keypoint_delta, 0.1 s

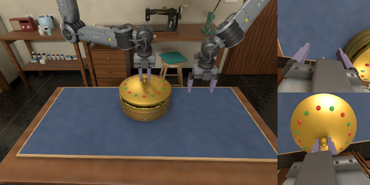R 17 425 676, 0 100 0, -100 0 5, 27. L 281 469 636, 0 100 0, -100 0 4, 94. Base. Camera 596, -2 60 80, 100 3 0

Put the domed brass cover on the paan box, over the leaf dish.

R499508500474500501527500498 L500500500 B500500500
